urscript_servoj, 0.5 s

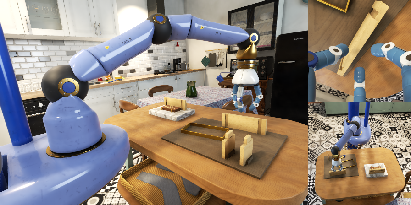R joints 8 59 -39 56 34 76 -44, 612 -254 104, -1 1 -100, 100 6 -1, 38, tips 0 -27 147, 23 14 147, -23 14 147. Torso joints 547. Base. Camera -56 -489 299, 64 73 -23, 74 -67 -8
servoj([0.1348, 1.0252, -0.6862, 0.9712, 0.5954, 1.3261, -0.7705])
rq_move(187)
set_thumb([0.000, -0.027, 0.147])
set_index([0.023, 0.014, 0.147])
set_middle([-0.023, 0.014, 0.147])
set_torso([0.547])
set_base([0.000, 0.000, 0.0000])

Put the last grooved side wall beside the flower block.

servoj([0.1263, 1.0384, -0.6742, 1.0200, 0.6020, 1.2571, -0.7839])
set_index([0.023, 0.013, 0.147])
set_middle([-0.023, 0.014, 0.146])
set_base([0.000, 0.000, -0.0001])
